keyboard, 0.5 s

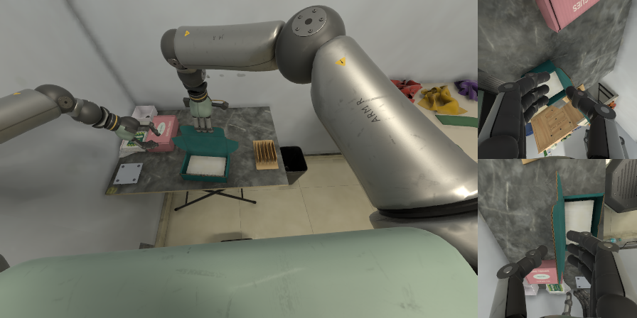R -129 470 476, 1 99 14, -7 14 -99, 31, tips 0 -25 145, 23 23 146, 0 23 147, -23 23 146. L -371 539 458, 49 84 25, 41 -47 78, 26, tips 0 23 145, 23 -20 146, 0 -21 146, -23 -21 147. Camera 751, 0 84 54, 100 0 0

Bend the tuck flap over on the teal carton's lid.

L> d14 f10 w21 k19 q9 l10
